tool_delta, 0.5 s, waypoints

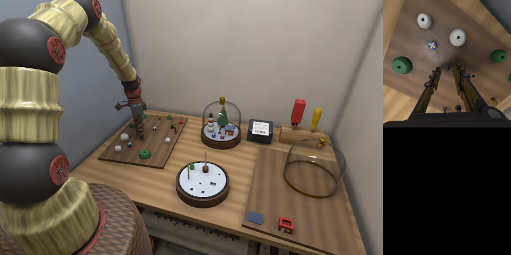R -284 613 919, 0 100 -1, -37 1 93, 34. Base. Camera 668, -2 54 84, 100 3 0

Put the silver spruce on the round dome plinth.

R501500522500500500483 B500500500
